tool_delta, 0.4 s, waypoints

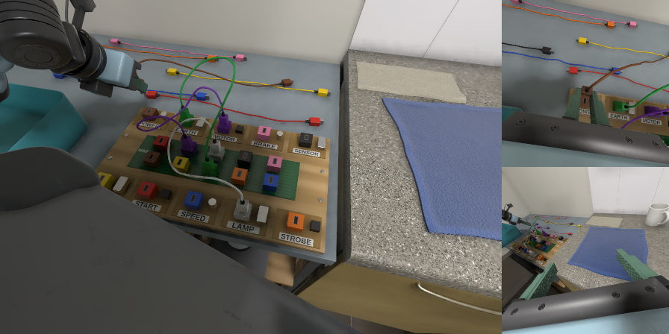R 446 157 14, -34 40 85, 93 -1 38, 110. L -238 299 415, 12 80 59, 96 5 -26, 17. Base. Head 28 55. Camera 1258, 0 82 57, 100 0 0

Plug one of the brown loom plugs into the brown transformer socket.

R500500500500499500500 L476505507498501494483 B500500500
